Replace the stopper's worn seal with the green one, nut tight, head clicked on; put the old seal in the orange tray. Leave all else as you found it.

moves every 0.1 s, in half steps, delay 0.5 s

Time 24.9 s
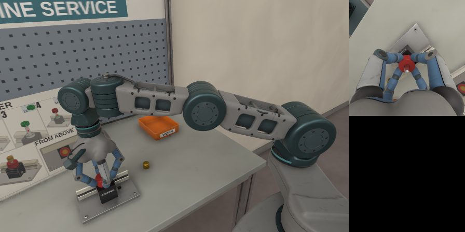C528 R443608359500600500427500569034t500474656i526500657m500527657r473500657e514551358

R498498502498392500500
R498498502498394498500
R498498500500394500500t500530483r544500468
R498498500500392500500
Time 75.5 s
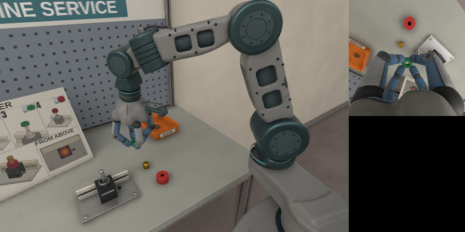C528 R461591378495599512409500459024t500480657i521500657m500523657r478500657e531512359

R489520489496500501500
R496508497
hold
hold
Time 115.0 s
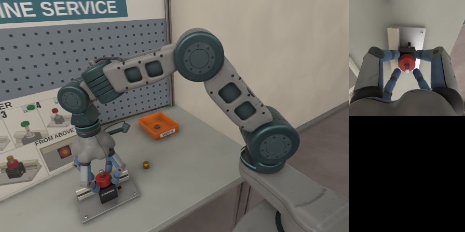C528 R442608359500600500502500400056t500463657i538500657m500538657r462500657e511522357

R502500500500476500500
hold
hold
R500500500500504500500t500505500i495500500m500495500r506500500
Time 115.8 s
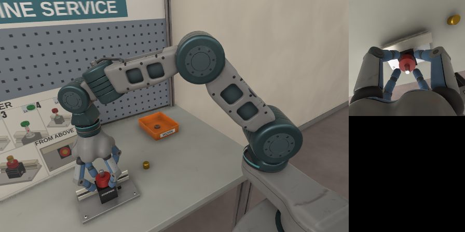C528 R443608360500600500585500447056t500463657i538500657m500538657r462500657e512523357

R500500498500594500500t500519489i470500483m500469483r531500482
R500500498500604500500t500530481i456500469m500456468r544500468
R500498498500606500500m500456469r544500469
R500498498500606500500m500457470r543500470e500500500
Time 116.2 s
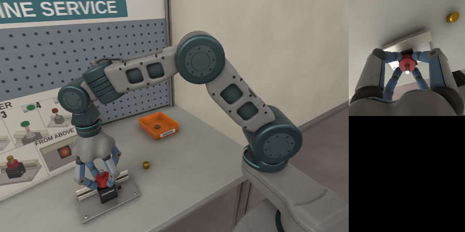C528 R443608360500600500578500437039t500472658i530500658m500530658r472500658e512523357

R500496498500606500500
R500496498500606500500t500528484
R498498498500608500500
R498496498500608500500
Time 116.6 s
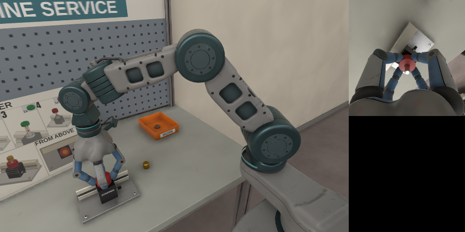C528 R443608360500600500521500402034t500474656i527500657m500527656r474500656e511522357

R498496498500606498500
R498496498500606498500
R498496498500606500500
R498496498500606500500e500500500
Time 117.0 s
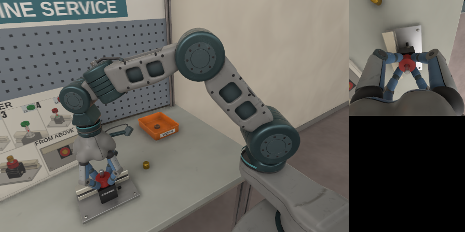C528 R443608360500600500446499416034t500474656i527500656m500527656r474500656e511521357

R498496498500608500500
R498496498500608500500
R496498497500606500500
R496496497500606500500
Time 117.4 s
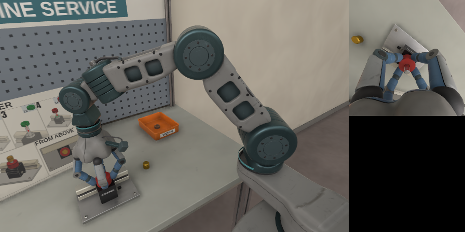C528 R443608360500600500402500479034t500474656i527500656m500527656r474500656e511520356

R496496497500602500500
R496496497500582500500
R496496499498562500500
R496496499498550502500
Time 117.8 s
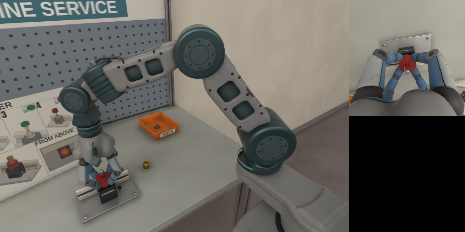C528 R443608360500600500416500555034t500474656i527500656m500527656r474500656e511519355

R496496499500546502500
R496496499500546500500
R496496499500548500500
R496496499500548502500
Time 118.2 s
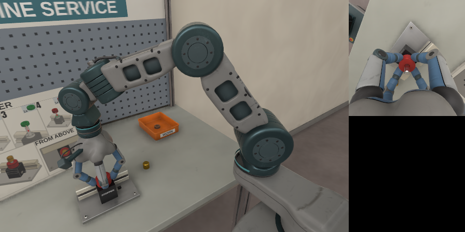C528 R443608360500600501468500595034t500474656i527500656m500527657r474500656e510518355

R496496499500546502500e501502504
R496496499500546500500
R496496499500548502500
R496496499500548502500
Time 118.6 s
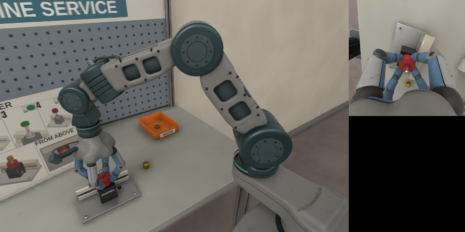C528 R443608360501600500503500600034t500474656i527500656m500527656r474500656e510518354

R498496500498548502500
R498496500498548502500
R498496500500550500500
R500500500500494500500t500526485i456499469m500456469r541499471
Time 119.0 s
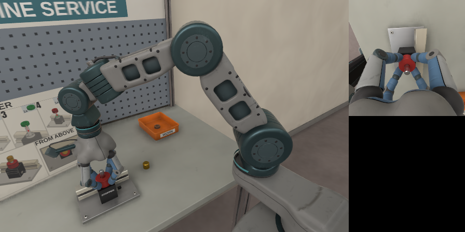C528 R443608360501600501536499593034t500474656i527500656m500527657r474500656e510518354

Ri456499468m500455467r541499470
hold
hold
hold
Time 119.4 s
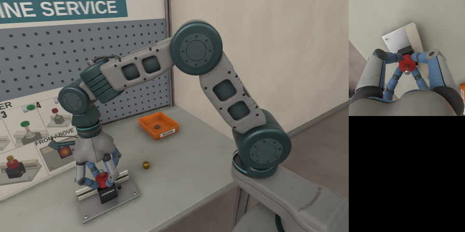C528 R443608359500600500564500576034t500475655i528500657m500529657r475500656e509517354

R502500500500526500500
R502500500500546500500
R502500500500536500500
hold
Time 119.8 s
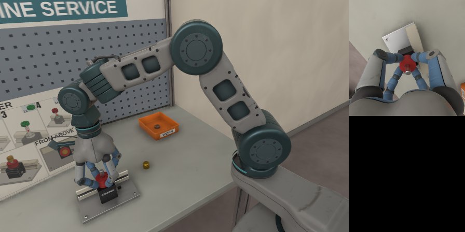C528 R443608359500600500559500581034t500475655i528500656m500528657r475500656e510517354

R500500500500506500500
hold
hold
Rt500520490i465500478m501465478r533500480
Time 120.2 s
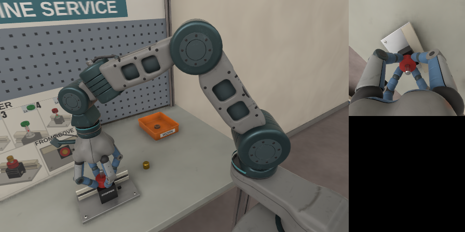C528 R443608359500600500573500568034t500475655i528500656m500528657r475500656e510517353

Rt500507497i487500495m500487495r512500495
Rt500499500i501500500m500501500r499500500
Rt500497500i503500500m500503500r497500500
Rt500495500i505500500m500505500r495500500
Rt500493501i506500500m500505500r492500500
Rt500493501m500505500r492500500
Rt500496502r495500501
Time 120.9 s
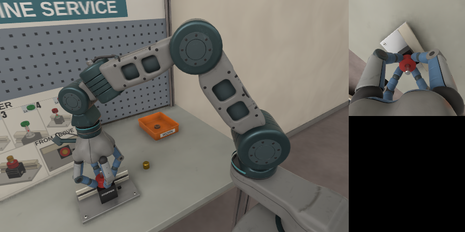C528 R443608359500600500575500566036t500474655i529500657m500529657r474500656e510517353

R502496500t500498501
R502484500
R500468500
R498450500
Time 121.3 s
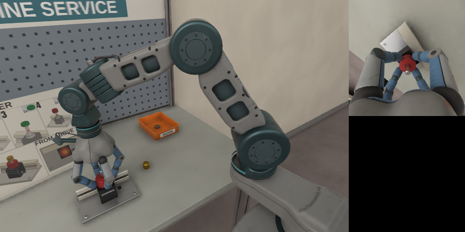C528 R443608359500600500576500565047t500468656i534500657m500534657r468500657e509517353

R502440502
R509438511
R519448525
R538470547
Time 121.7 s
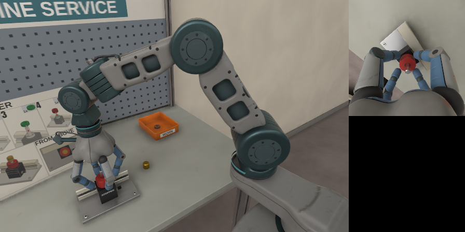C528 R443606359500600500576500565053t500465657i536500657m500536657r464500658e511516353

R554488568
R563500577
R563504577
R561514575
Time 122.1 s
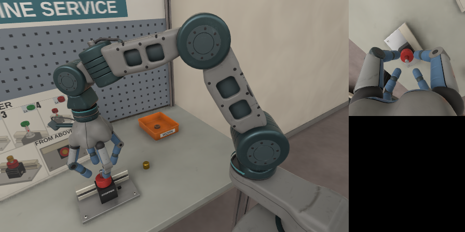C528 R444594361500600500576500565053t500465657i536500657m500536657r464500658e515513354

R559528572
R550552561
R538570547e510510532
R524580529
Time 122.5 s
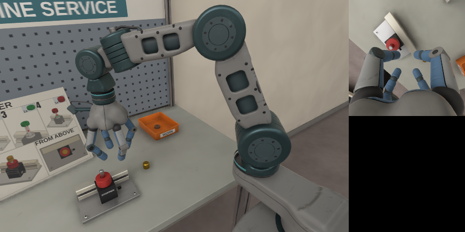C528 R455592375500600500576500565053t500465657i536500657m500536657r464500658e525511360

R514578516
R505562505
R502540502
R500518500
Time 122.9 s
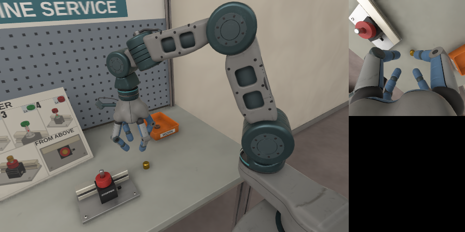C528 R467600389500600500576500565053t500465657i536500657m500536657r464500658e530511366

R500506500
hold
hold
R500512500
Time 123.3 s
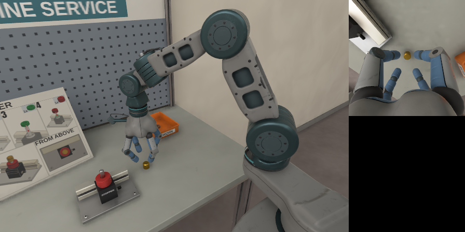C528 R469615392500600500576500565053t500465657i536500657m500536657r464500658e527514369

R500526502
R500534502
R500532500
R500522500
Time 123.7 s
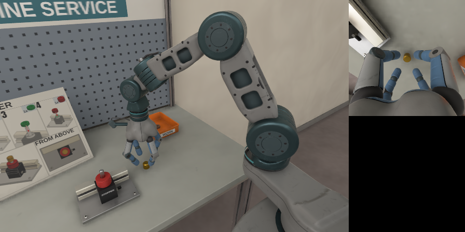C528 R469616392500600500576500565053t500465657i536500657m500536657r464500658e526514369

R500514500
hold
hold
hold
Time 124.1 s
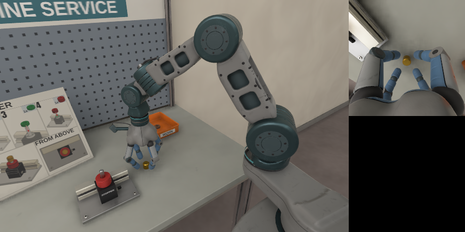C528 R469622393500600500576500565053t500465657i536500657m500536657r464500658e524516370

Rt500511500i489500500m500489500r512500500
hold
Rt500512500i489500501m500489501r513500500
Rt500512500i489500500m500489500r513500499
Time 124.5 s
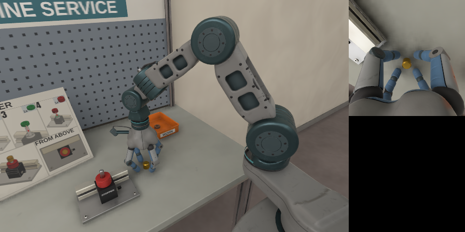C528 R469624392500600500576500565053t500465657i536500657m500536657r464500658e523517371

Rt500510500i489500500m500489500r508500500
Rt500505500i495500500m500495500
Ri499500499m500498499r502500499
Rt500513493i482500490m500481489r520500489
Rt500523485i466500477m500466477r534500476
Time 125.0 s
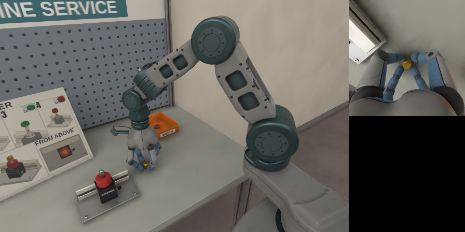C528 R469624393500600500576500565027t500478658i524500658m500524658r478500658e523517371

Rt500529480i458500469m500458468r541500468
R502492500t500529479i457500466m500457466r541500466
R502478500m500456465r541500466
R500458500
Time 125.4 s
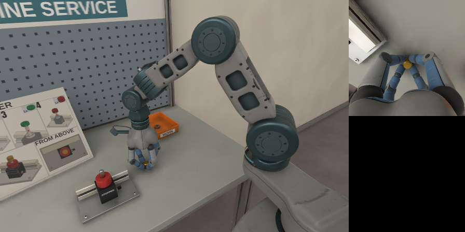C528 R469624392500600500576500565020t500482658i521500657m500521658r482500657e523517371

R498434500t500528481i457500465r541500467
R495416495
R491408489
R481410475
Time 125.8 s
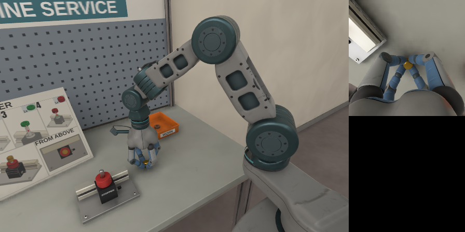C528 R469622393500600500576500565016t500485656i519500657m500520657r484500656e524516370

R467420459
R455438446
R444460434
R439478425
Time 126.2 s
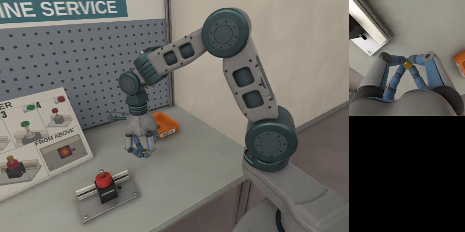C528 R468606391500600500576500565016t500484656i519500657m500520657r484500656e530512367

R437492423
R439500423e453516476
R441504428
R453510443
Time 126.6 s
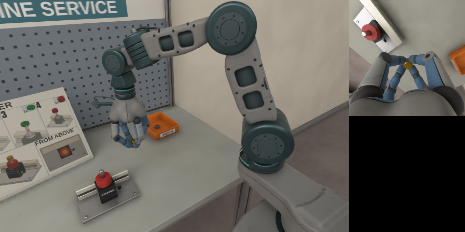C528 R460592381500600500576500565016t500484656i519500657m500520657r484500656e527510361

R470522464i457501465m500456464r541501467
R488522484
R499512496
hold
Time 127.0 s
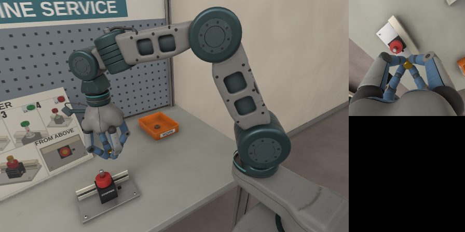C528 R447592364500600500576500565016t500484656i519500657m500520657r484500656e517513355

hold
hold
R500500500
R498504498
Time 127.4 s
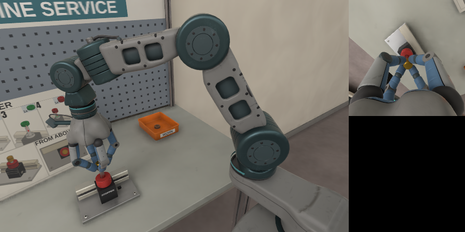C528 R443595360500600500576500565016t500484656i519500657m500520657r484500656e513515353

R498508498t500527482i457501464m501456463r540501467
R500510498
R502508500
R500508500i457501465m501456464r541501468
R500510500i457501465m501456464r541501468
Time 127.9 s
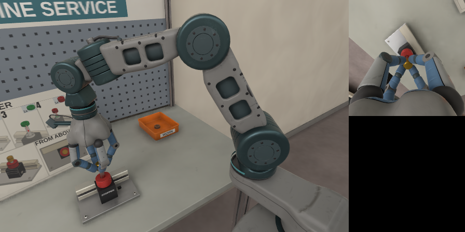C528 R443596359500600500576500565016t500484656i519500657m500520657r484500656e512515353

R500512500i457501465m501456463r541501467
R500512500500498500500i457501464m501456463r540501467
R500512500i457501464m501456463r540501467
R500514500i457501465m501456464r540501468
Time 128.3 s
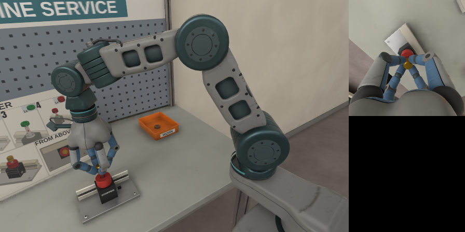C528 R443598359500600500576500565016t500484656i519500656m500519657r484500656e512515353

R500516500i457501465m501456464r541501468
R500516500i457501465m501456463r541501467
R500516500i457501465m501456463r541501467
Ri457501465m501456463r541501467
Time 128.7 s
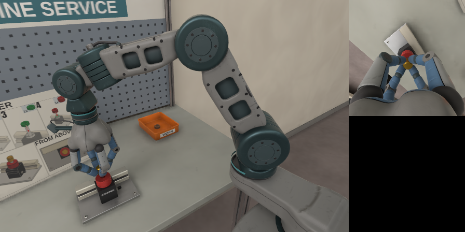C528 R443599359500600500576500565016t500484656i519500656m500519657r484500656e512515353

Ri457501465m501456463r541501467
Ri457501465m501456463r540501467
R500508500t500514492i475501485m501475485r523501486
R500504500t500500501i501500500m500501500r500500501
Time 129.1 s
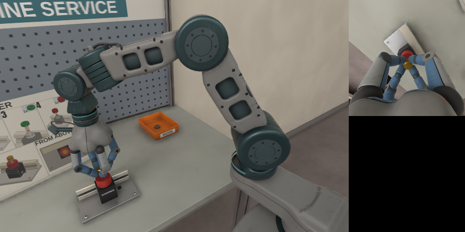C528 R443600359500600500576500565016t500484656i519500656m500519657r484500656e512515353

R500502500t500498500i502500500m500502500r498500500
R500500500t500496500i504500500m500504500r496500500
R500490500500500502500t500488500i510500500m500510500r489500500
R500472500501500506500t500476500i522500500m500521500r477500500
R504452501503500510500t500481501i516500500m500517500r481500500
R506438499504500513500t500489500i510500500m500509500r488500500
R508440499506500517500i502500500
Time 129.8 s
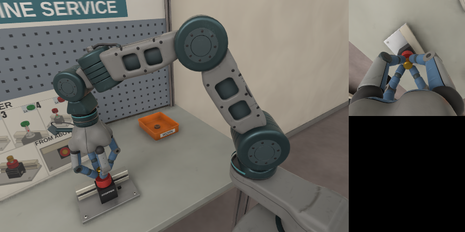C528 R443600359500600500576500566022t500482656i522500657m500523657r481500657e512515353

R510456497509500525500
R512468498512500532500
R517470496511500536500
R517472496511500536500
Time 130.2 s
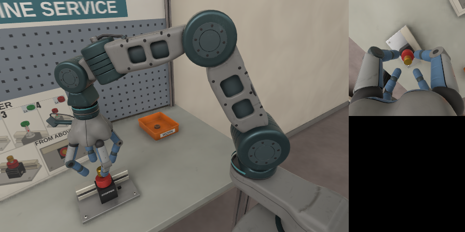C528 R443591359493600502575504566061t500460657i539500657m500540657r462500657e518512352

R519472496511500536500
R517474494511500536500
R517476494512500534500
R512480498509502525500
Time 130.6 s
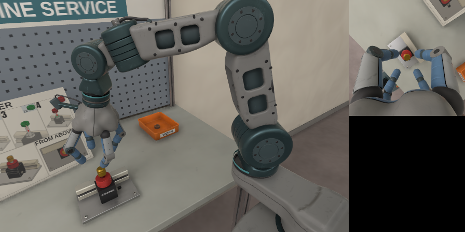C528 R445583359471595509573516566060t500460657i540500657m500539657r461500657e534507351

R508486499506500517500
R504494499503500510500
R502498498
hold
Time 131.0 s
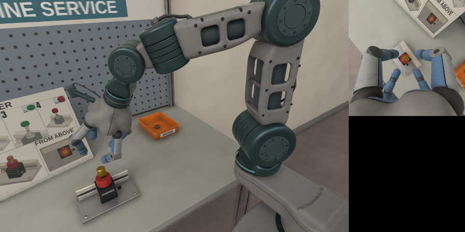C528 R448577358448584516567529568060t500460657i540500657m500539657r461500657e551505353

hold
hold
hold
hold
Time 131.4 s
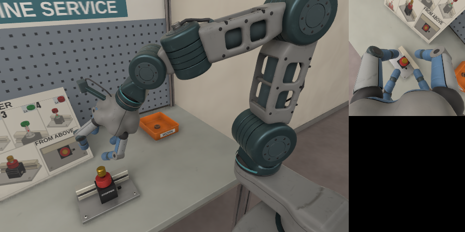C528 R449575358440578519565533569060t500460657i540500657m500539657r461500657e556505354

hold
hold
hold
hold
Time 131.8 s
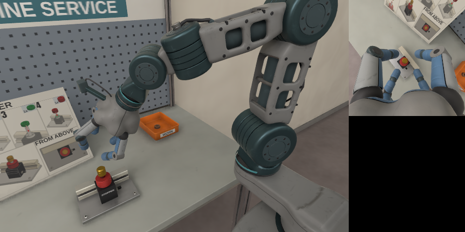C528 R449575358441578519565533569060t500460657i540500657m500539657r461500657e556505354

hold
hold
hold
hold
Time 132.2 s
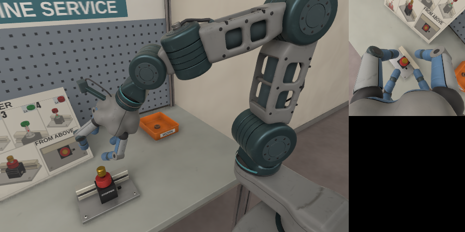C528 R449575358441578519565533569060t500460657i540500657m500539657r461500657e556505354

hold
